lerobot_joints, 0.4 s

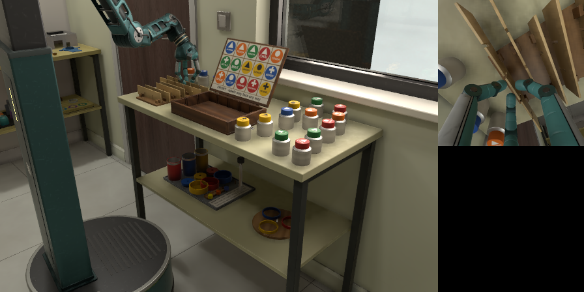R joints -30 27 71 -40 -91 -101, 514 170 39, 0 0 -100, -62 78 0, 19, tips 0 -18 152, 15 9 153, -16 9 153. Torso joints 685. Base. Camera -319 -1275 498, 51 75 -42, 82 -57 -1
{"j1.pos": -30.2, "j2.pos": 26.9, "j3.pos": 70.9, "j4.pos": -39.7, "j5.pos": -90.6, "j6.pos": -101.2, "grip.pos": 13, "thumb_x.pos": 0.0, "thumb_y.pos": -17.8, "thumb_z.pos": 152.4, "index_x.pos": 15.2, "index_y.pos": 8.8, "index_z.pos": 152.6, "middle_x.pos": -15.7, "middle_y.pos": 9.1, "middle_z.pos": 152.7, "t1.pos": 685.5, "forward.pos": 0.0, "left.pos": 0.0, "turn_left.pos": 0.0}

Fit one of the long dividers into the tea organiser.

{"j1.pos": -30.1, "j2.pos": 26.9, "j3.pos": 70.6, "j4.pos": -39.7, "j5.pos": -90.3, "j6.pos": -101.0, "grip.pos": 6, "thumb_x.pos": 0.0, "thumb_y.pos": -12.8, "thumb_z.pos": 152.4, "index_x.pos": 10.3, "index_y.pos": 5.8, "index_z.pos": 152.6, "middle_x.pos": -10.7, "middle_y.pos": 6.1, "middle_z.pos": 152.7, "t1.pos": 685.5, "forward.pos": 0.0, "left.pos": 0.0, "turn_left.pos": 0.0}
